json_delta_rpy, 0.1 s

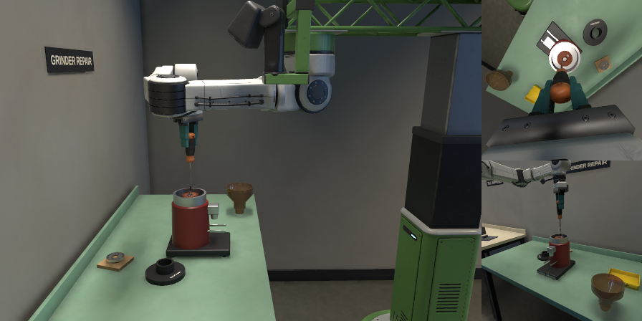R 678 -227 386, 0 0 -100, 63 78 0, 31. Base. Camera 541 1062 640, -3 -97 -24, -100 3 0

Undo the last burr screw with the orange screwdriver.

{"arm": {"position": {"x": -0.3, "y": 2.5, "z": 0.3}, "rotation": {"roll": 0.0, "pitch": 0.0, "yaw": -11.1}, "grip": 0.23}}
